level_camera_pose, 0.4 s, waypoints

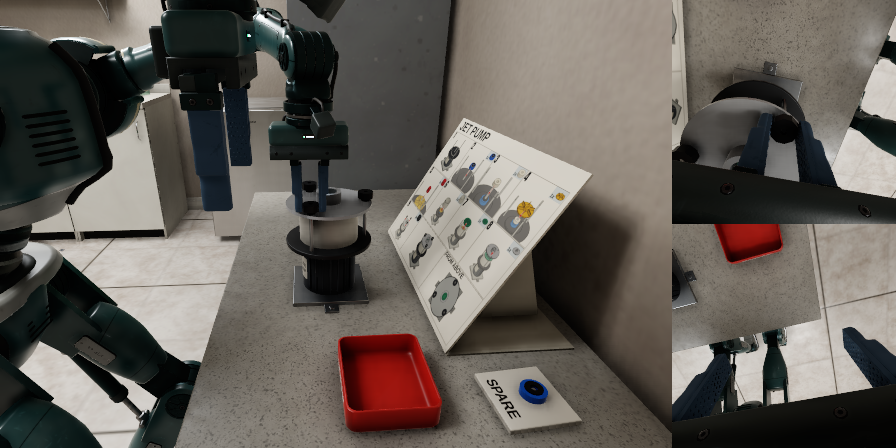R -91 99 345, 0 100 1, 7 1 -100, 110. L -38 221 592, 0 100 0, -100 0 -5, 25. Base. Camera 404, 0 40 92, 100 0 0
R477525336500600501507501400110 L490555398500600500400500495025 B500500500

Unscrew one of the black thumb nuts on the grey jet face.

L491555398501600500443500418000
